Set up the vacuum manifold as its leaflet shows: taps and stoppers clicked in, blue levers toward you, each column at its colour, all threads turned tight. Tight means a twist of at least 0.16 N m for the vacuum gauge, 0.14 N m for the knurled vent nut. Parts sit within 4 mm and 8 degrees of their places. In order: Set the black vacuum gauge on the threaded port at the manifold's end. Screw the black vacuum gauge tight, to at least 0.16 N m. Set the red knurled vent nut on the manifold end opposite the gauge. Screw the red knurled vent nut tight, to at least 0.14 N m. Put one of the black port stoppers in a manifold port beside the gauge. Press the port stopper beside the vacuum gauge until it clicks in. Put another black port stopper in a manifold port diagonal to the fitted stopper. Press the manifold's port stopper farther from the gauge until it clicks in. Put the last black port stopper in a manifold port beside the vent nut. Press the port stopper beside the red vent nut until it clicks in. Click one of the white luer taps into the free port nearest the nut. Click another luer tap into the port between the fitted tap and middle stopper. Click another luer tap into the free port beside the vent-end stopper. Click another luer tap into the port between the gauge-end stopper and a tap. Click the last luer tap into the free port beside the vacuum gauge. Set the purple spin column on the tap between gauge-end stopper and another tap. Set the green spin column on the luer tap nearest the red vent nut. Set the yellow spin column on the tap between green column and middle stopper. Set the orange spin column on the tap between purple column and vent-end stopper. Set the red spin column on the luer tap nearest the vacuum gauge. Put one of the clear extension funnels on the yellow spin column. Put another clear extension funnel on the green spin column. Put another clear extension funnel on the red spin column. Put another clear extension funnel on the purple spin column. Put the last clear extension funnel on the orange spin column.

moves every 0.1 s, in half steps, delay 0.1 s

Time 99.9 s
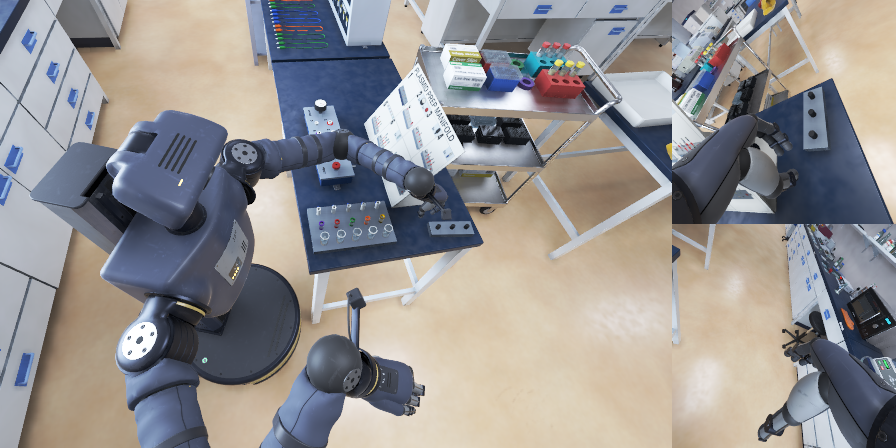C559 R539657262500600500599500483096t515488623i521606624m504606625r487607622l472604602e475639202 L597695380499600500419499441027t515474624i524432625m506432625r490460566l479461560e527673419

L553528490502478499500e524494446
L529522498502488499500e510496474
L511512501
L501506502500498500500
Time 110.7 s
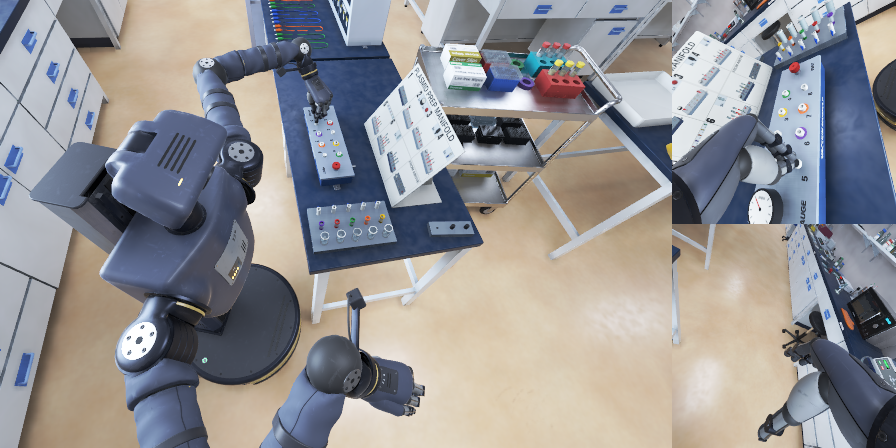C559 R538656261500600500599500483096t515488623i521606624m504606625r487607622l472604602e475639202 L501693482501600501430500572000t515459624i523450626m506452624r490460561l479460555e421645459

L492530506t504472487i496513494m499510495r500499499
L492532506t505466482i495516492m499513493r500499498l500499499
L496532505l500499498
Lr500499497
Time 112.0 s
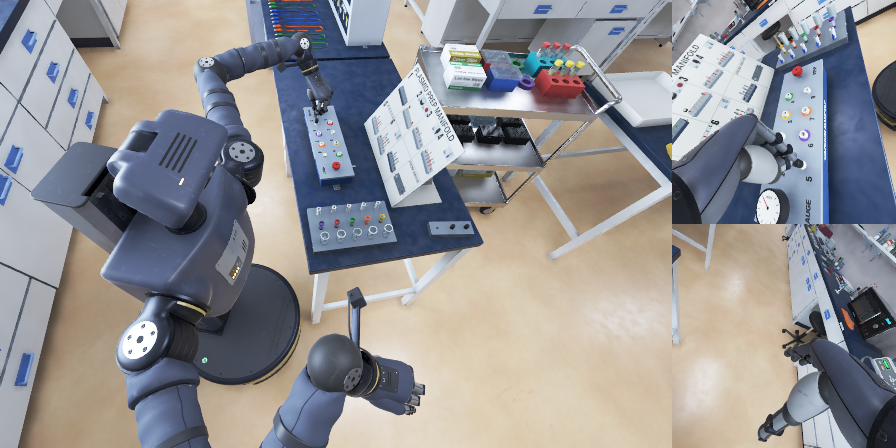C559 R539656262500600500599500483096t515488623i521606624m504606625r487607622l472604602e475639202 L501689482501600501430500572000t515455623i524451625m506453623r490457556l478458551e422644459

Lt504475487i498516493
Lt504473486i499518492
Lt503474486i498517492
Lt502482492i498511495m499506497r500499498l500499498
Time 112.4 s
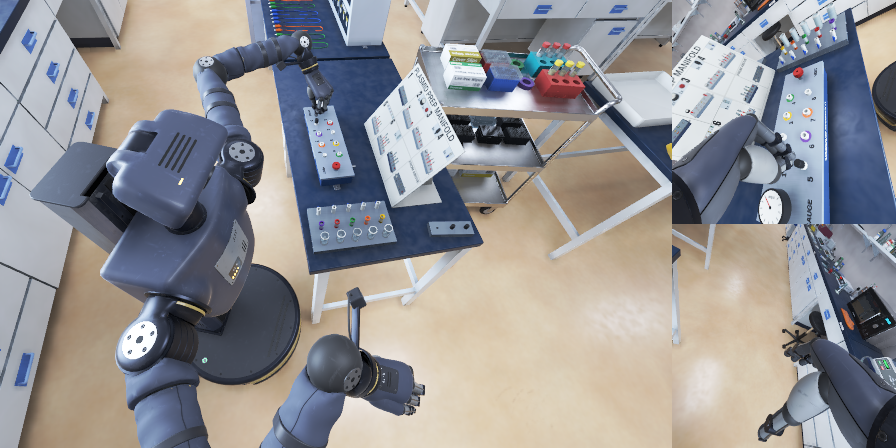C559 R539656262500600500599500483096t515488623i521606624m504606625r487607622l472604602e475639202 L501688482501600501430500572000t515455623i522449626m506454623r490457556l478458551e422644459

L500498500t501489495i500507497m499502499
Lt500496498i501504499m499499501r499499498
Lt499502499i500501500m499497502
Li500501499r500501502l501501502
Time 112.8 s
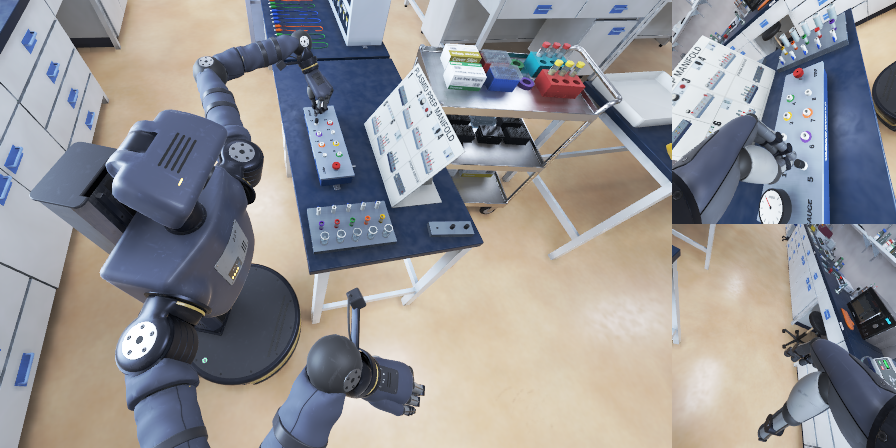C559 R539656262500600500599500483096t515488623i521606624m504606625r487607622l472604602e475639202 L501688482501600501430500572000t516455623i524449626m505452624r490457554l478457549e422644459

Lr500501504l501502503
L499502498r500501504l501502504
L499508498r500501503
L498516501r500501502l501501502
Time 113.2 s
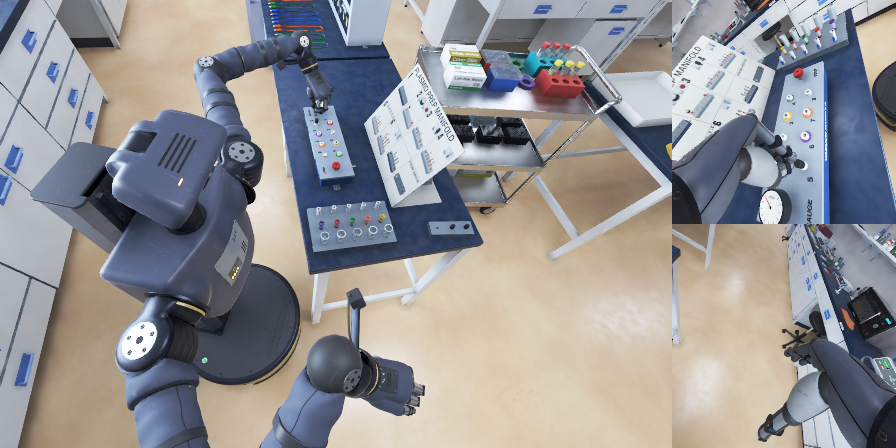C559 R539656262500600500599500483096t515488623i521606624m504606625r487607622l472604602e475639202 L501688482501600501430500572000t514459623i524452625m505451625r490458558l478459553e421644459

L498522501
L500524500r500500501e500498500
L498526501i501497501l500500501
L494530502
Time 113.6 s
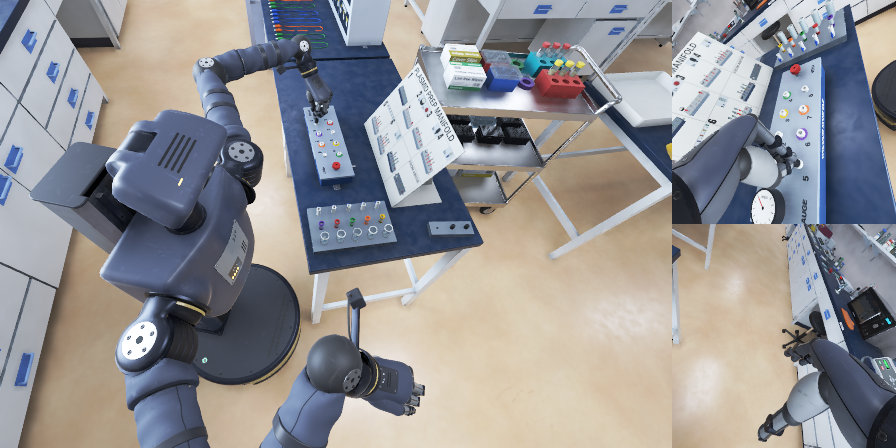C559 R539656262500600500599500483096t515488623i521606624m504606625r487607622l472604602e475639202 L501692482501600501430500572000t514459623i524452625m505450625r490459560l479460554e421644459

L491532502
L490538503t501486495i498504498m500504498
L491542505t503479491i497509496m500508496l501500499
L490544507t502482494i498506497m500506498r500500499
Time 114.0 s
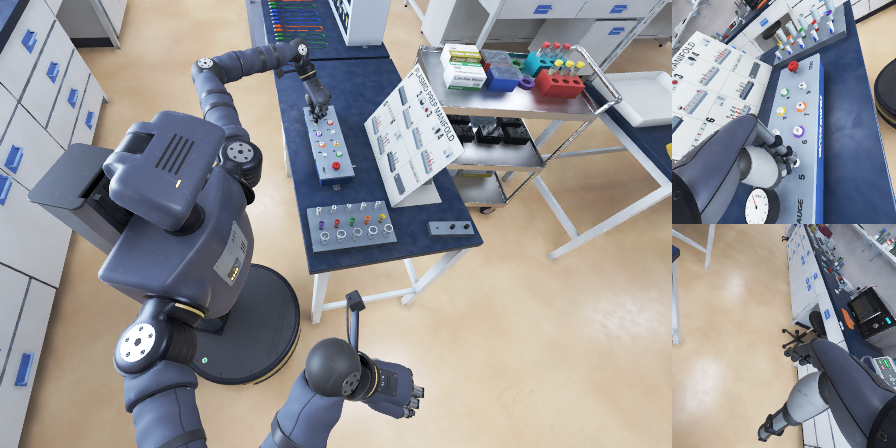C559 R538657261500600500599500483096t515488623i521606624m504606625r487607622l472604602e475639202 L500694482503600501430501571000t514458622i524452625m504453623r490458560l478460555e421645459

Lt503485495i498506498
L500522497t503487496i498503499m502504499
Lt503487495i498504498m502505497
L501502492t504485495i498504498
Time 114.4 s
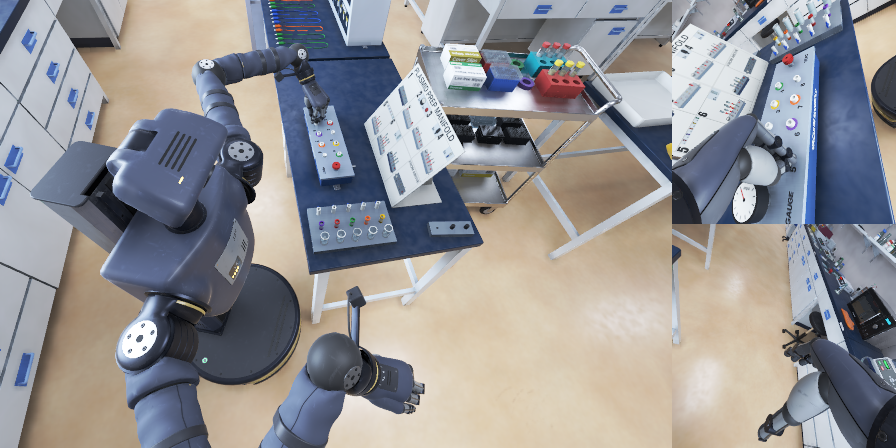C559 R538656262500600500599500483096t515488623i521606624m504606625r487607622l472604602e475639202 L499699484501600501430500571000t513456623i523455624m503452624r490458560l479460554e420646459

L509480488t504484494m502507496
L515456483t504484493i498505497m501508495l500499500
L517436482t504484493m501511495
L509436483t504483492i497507497m500512494
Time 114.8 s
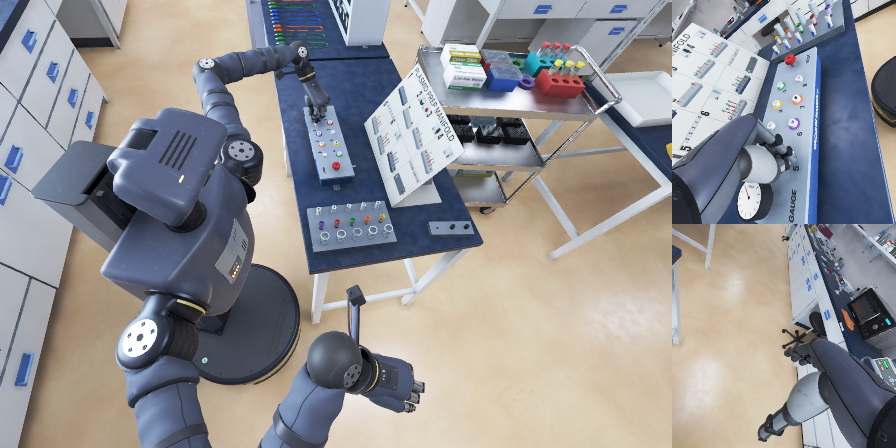C559 R539656263500600499599500483096t515488623i521606624m504606625r487607622l472604602e475639202 L500695484500600500430500571000t514454623i524453624m505450625r490458559l479460554e421644459

L504464492i496508496m500510494r500500499l500500499
L500492503t503483492i496509496
L499502506i497510495m500510494
hold
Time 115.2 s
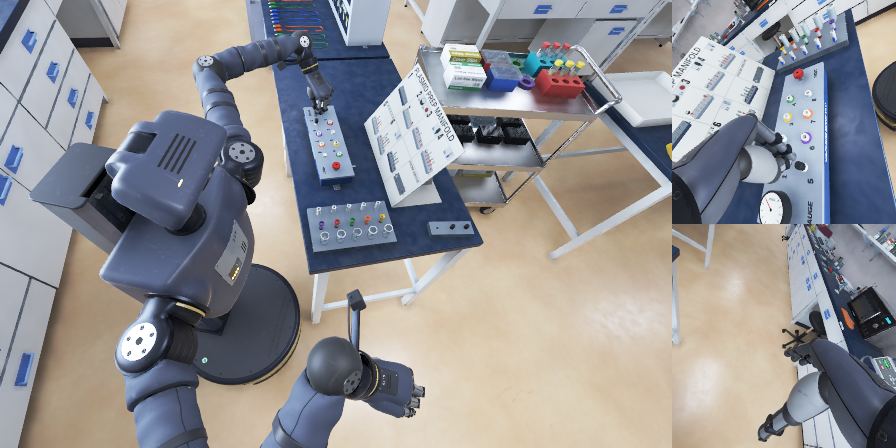C559 R539657261500600500599500483096t515488623i521606624m504606625r487607622l472604602e475639202 L501688482501600501430500572000t516453622i523450625m508451625r490458559l478459553e422643459

Lt501484493i497511495m497509495
Lt501484492
Lt501487494i496508496m498508495r500499497l500499498
Lt501495497i497504499m499504498
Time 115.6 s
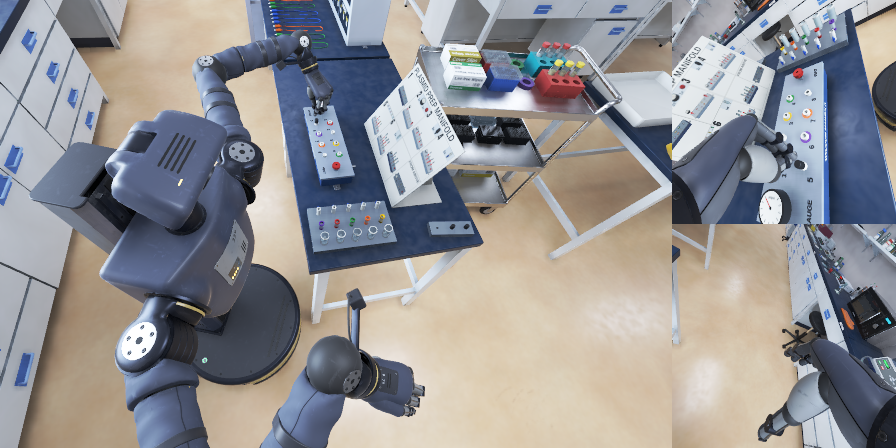C559 R539657261500600500599500483096t515488623i521606624m504606625r487607622l472604602e475639202 L501688482501600501430500572000t516452622i525451625m506451625r490458559l478459553e422643459

Lt501501499i499501500m499501499
L500494490t501505500i500498500m499497500r500501501l501501501
L500488480t500513501i501490501m500488501r500501504l500501501
L501484459t500520502i501483501m500482502r500502509l501502505
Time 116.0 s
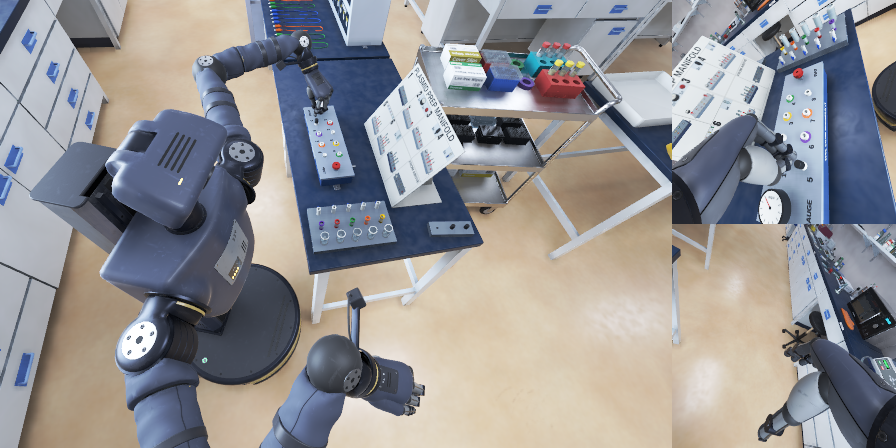C559 R539657262500600500599500483096t515488623i521606624m504606625r487607622l472604602e475639202 L501687481501600501430500572000t516455622i525449625m505449625r490458557l478459552e421643458

L502484433t500519501i501484500m500484501l500501504
L507486411t500511501i499490500
L513490396r500500502l500500502
L520494389i499499500e483484488
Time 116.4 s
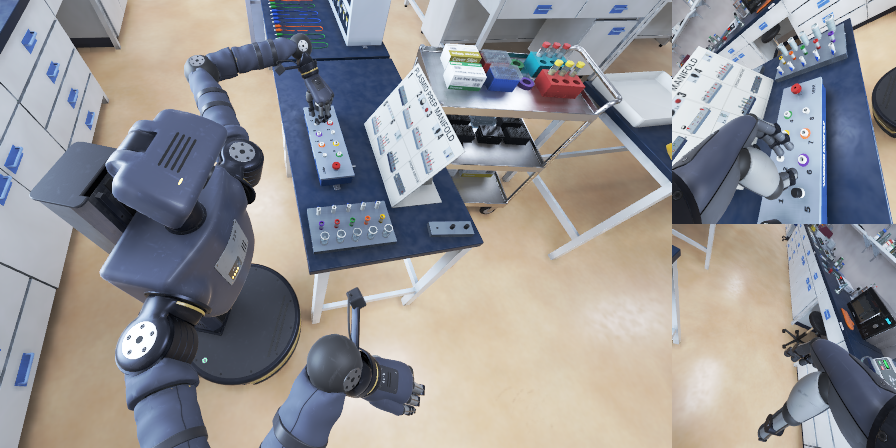C559 R538656262500600500599500483096t515488623i521606624m504606625r487607622l472604602e475639202 L502684466500600501430499572028t516475623i525432626m505431626r490460565l478461556e415641455

L526496389l500500502
L533498392t500499500m501501499
L537500393i499501499l500500502
L543502396
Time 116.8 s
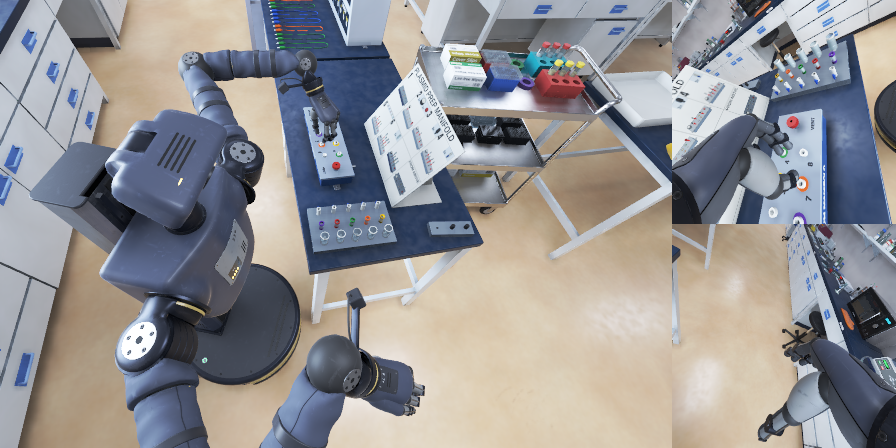C559 R538656261500600500599500483096t515488623i521606624m504606625r487607622l472604602e475639202 L507683445500600501430499571029t516475624i525431626m506431626r490460566l478461558e415638455

L549504399l501500501
L555504402
L560504404499498498500
L566506409499492498500
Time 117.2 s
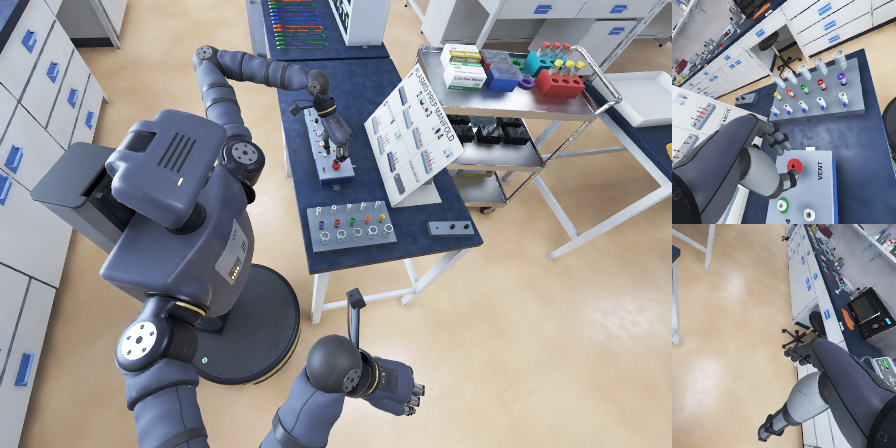C559 R538656262500600500599500483096t515488623i521606624m504606625r487607622l472604602e475639202 L520684420500600501430499571027t516475624i524433625m506432625r490460566l479461559e431635461

L571508415500486500500
L576508419500480500500
L583508424499474498500
L589510429499466498500
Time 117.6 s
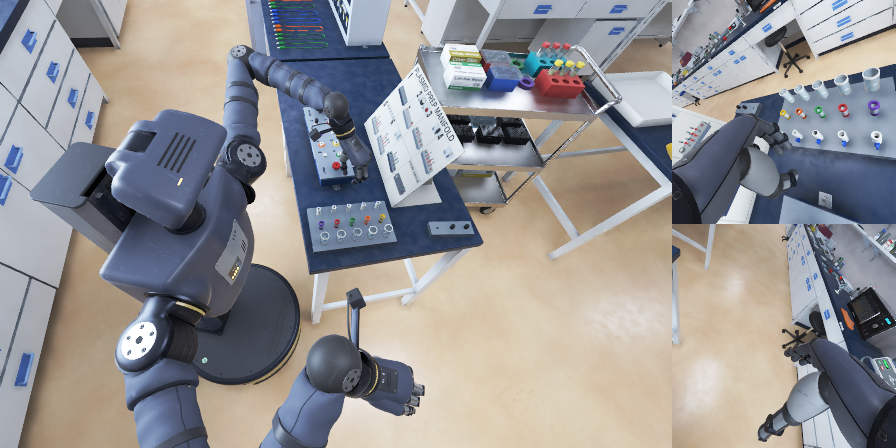C559 R538657262500600500599500483096t515488623i521606624m504606625r487607622l472604602e475639202 L535686402500600501423499563027t516475624i524433625m506432625r490460566l479461559e457641465

L594510435499460498500
L597510443499454498500
L602512449502450499500
L603512453502448499500e635580413
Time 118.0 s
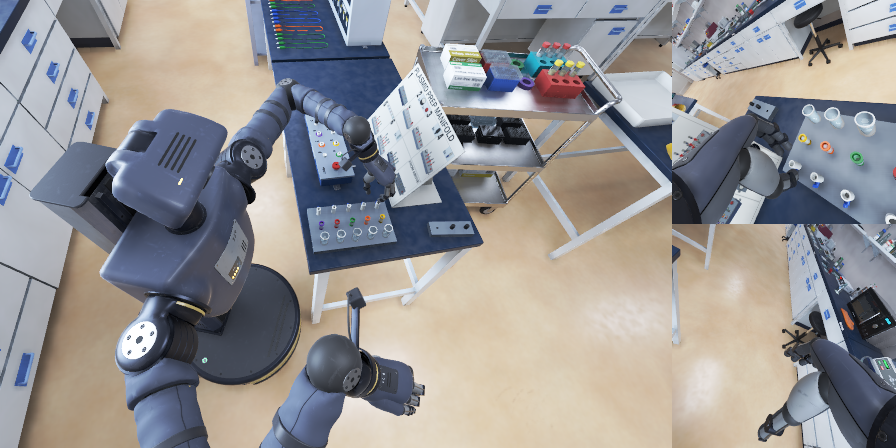C559 R539657262500600500599500483096t515488623i521606624m504606625r487607622l472604602e475639202 L555688389500600500407500538027t516475624i524433625m506432625r490460566l479461559e491668457

L604512458502446499500e616550411
L607512465502444499500e602532409
L609514471503442500500
L611516480503440500500
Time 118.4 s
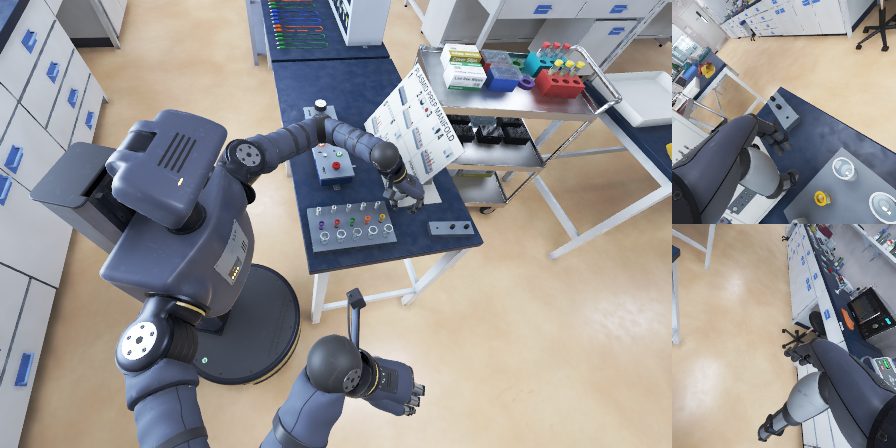C559 R539657262500600500599500483096t515488623i521606624m504606625r487607622l472604602e475639202 L575690381500600499400500504027t516475624i524433625m506432625r490460566l479461559e508675443

L612518484503440500500
L612520492503440500500
L612520497503440498500
L601522503503446498500
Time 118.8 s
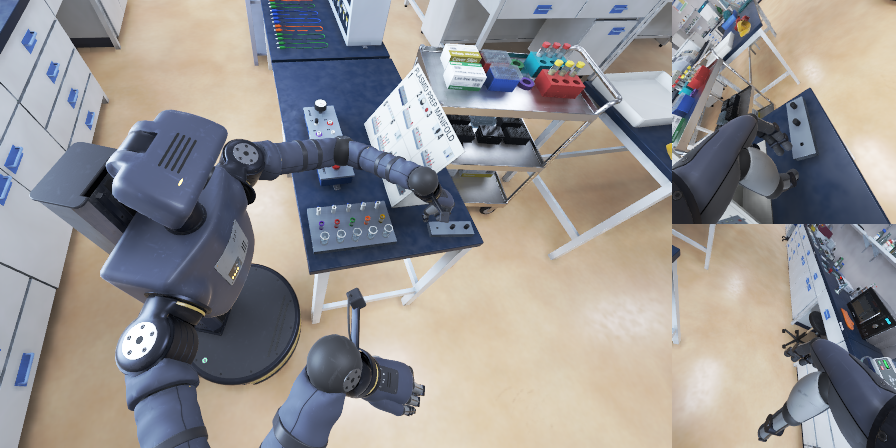C559 R539656262500600500599500483096t515488623i521606624m504606625r487607622l472604602e475639202 L599694377499600499408498461027t516475624i524433625m506432625r490460566l479461559e525676422

L588524506502454499500
L561522511503466500500
L536518510502480499500
L516510508
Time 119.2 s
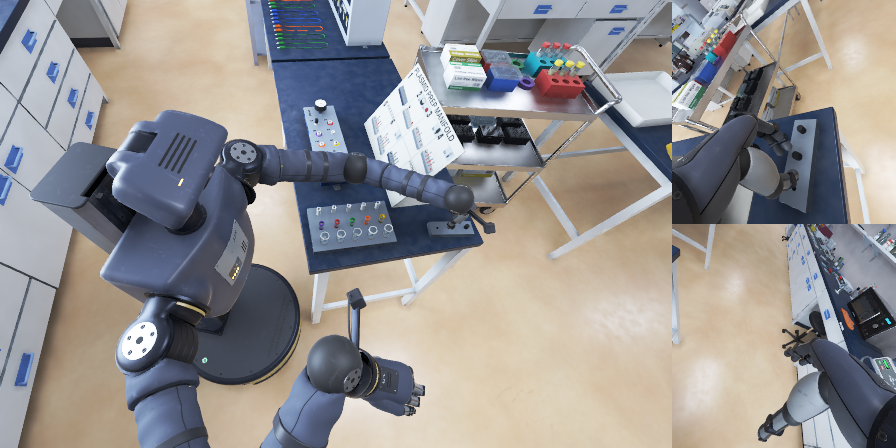C559 R539657261500600500599500483096t515488623i521606624m504606625r487607622l472604602e475639202 L618699377499600500427499432027t516475624i524433625m506432625r490460566l479461559e533672401

L505502506502496499500
hold
hold
L498512501i500501500m500502500
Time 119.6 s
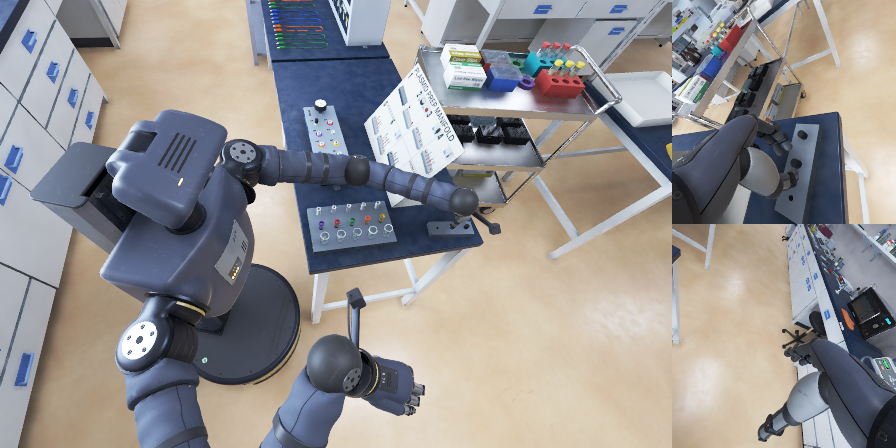C559 R539656262500600500599500483096t515488623i521606624m504606625r487607622l472604602e475639202 L619700378499600500429499430027t516475624i524433625m506432625r490460566l479461559e534671400

L498522501t499497500i500504500m500504500
L498526501m500504500e498506507
L500520500i500504500m500504500
L501512502t500497500i500504500m500504500
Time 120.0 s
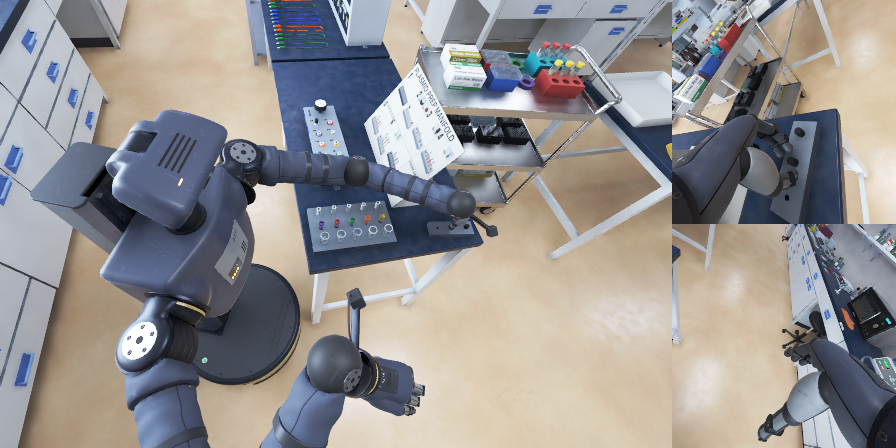C559 R539657262500600500599500483096t515488623i521606624m504606625r487607622l472604602e475639202 L619705378499600500429500430021t515472624i524436625m506436625r490460566l479461559e533673401

Li500504500m500504500
L498502501t500497500i500504500m500504500
Lt500497500i500504500m500504500
Lt500497500i500504500m500504500
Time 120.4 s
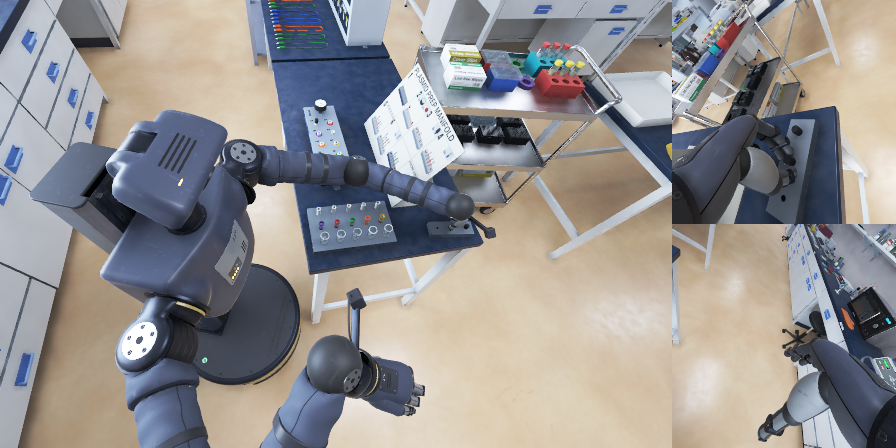C559 R539657261500600500599500483096t515488623i521606624m504606625r487607622l472604602e475639202 L619706378499600500429500430015t515470624i524440625m506440625r490460566l479461559e533673401

Lt500497500i500504500m500505500
Lt500497500i500505500m500505500
Lt500501500i500501500m499500500
L500500500t500496499i499502499m500501499
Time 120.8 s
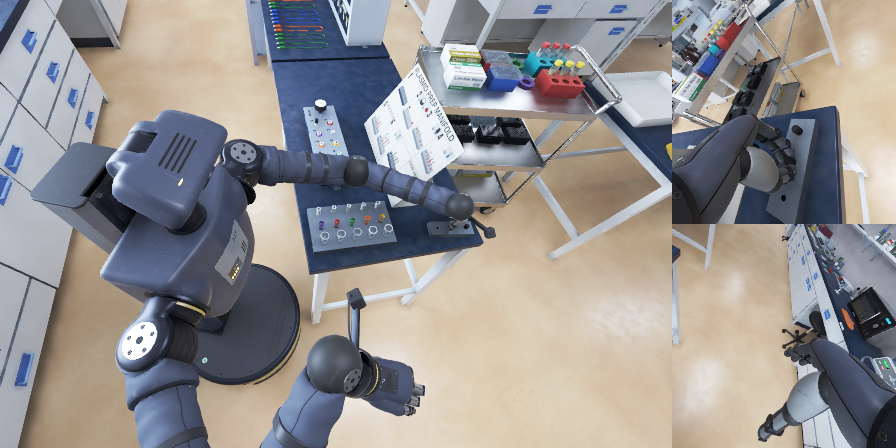C559 R539657261500600500599500483096t515488623i521606624m504606625r487607622l472604602e475639202 L619706378499600500429500430008t515467624i524444626m507445626r490460566l479461559e533673401

Lt501490497i499503498m500503498r500500497l500500498
Lt501491497
Lt501493498r500500497l501500497e498514491
Lt501493498i499505498m499505498r500500497e495528481
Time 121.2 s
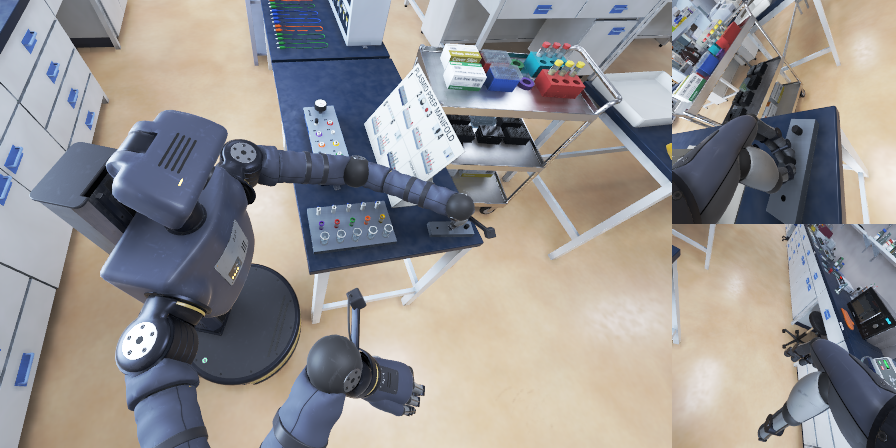C559 R539657262500600500599500483096t515488623i521606624m504606625r487607622l472604602e475639202 L619706378499600500429500430006t515466624i524444625m507445625r490460564l479461558e533673401

Lr500500497l501499498e495534474
Lt501492498r500500497l500500498e494532472
Lr500500497l500500498e495530471
Lt501491498i499505499l500500498e494528469
